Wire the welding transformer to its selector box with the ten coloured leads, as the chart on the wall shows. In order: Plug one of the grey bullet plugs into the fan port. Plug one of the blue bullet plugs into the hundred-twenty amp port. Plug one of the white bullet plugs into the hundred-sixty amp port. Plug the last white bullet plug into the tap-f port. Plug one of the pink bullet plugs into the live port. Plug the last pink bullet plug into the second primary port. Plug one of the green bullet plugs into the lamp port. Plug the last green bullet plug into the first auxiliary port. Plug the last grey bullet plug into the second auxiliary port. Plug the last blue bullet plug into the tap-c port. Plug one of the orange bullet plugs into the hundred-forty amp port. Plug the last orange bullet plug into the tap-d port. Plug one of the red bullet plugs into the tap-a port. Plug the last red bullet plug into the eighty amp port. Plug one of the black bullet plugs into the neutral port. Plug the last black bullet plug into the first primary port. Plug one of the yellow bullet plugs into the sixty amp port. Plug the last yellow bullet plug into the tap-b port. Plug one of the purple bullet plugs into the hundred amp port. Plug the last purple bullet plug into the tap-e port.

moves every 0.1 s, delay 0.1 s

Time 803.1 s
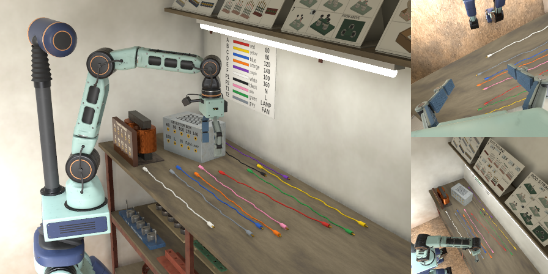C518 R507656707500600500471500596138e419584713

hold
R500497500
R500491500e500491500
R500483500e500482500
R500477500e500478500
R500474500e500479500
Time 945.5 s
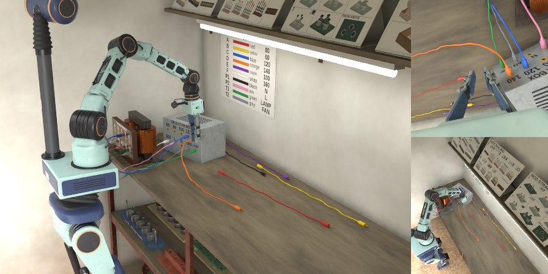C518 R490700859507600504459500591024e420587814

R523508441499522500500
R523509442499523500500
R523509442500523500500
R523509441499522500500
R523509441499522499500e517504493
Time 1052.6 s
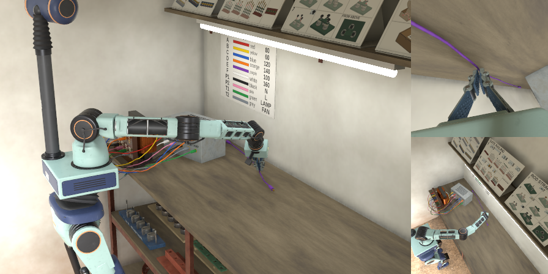C518 R557725843512578561402501519003e484650745

R484501455495488502500e495498471
R484500454495488502500e495498473
R484500455495488501500e495498474
R484500454495488501500
R484500454495488501500
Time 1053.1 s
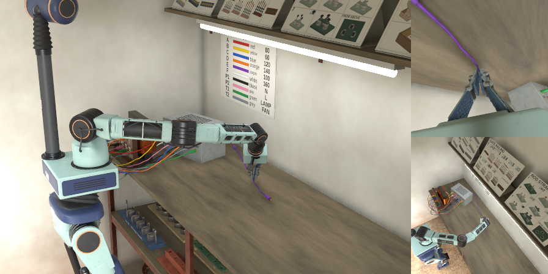C518 R549726819499584555400501498003e481649729

R485500454495488501500
R485500456495488500500
R484501455495488500500
R484500455495488500500e490495479
R485500455495488500500e489497479
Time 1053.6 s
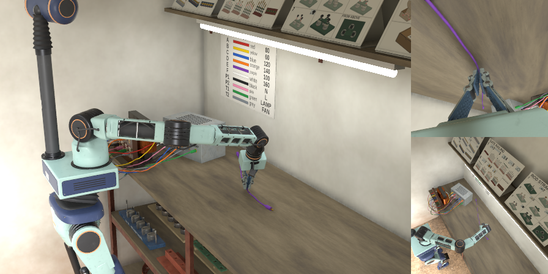C518 R541726794489588546403501476003e476645716

R485500455495488499500e489496479
R485501455495489499500
R485502455495489499500
R485503456496490499500
R487505460497494500500
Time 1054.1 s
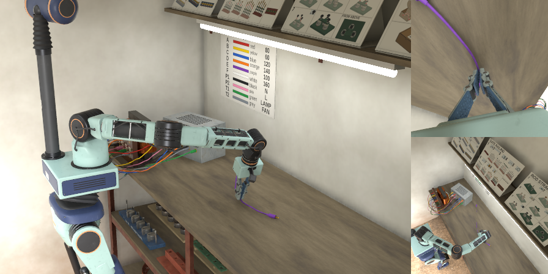C518 R533726770484592535410501456003e469642704

R488508466498497500500
R492508476
R495506486500499500500e495506492
R498503494
hold
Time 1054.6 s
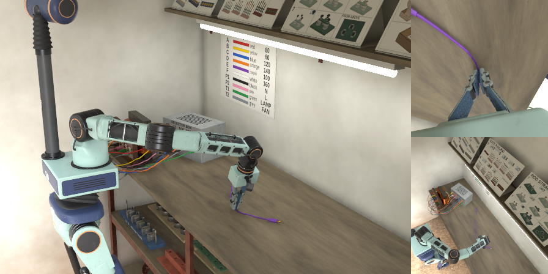C518 R529730758483593533412500453003e465643698

hold
hold
hold
hold
R500500500500500500540
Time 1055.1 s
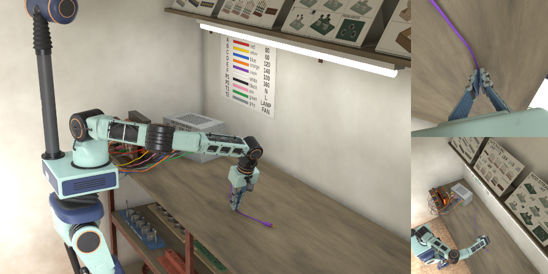C518 R529730758483593533411500453003e465643698

R500500500500500500540
R500500500500500500540
R500500500500500500534
hold
hold
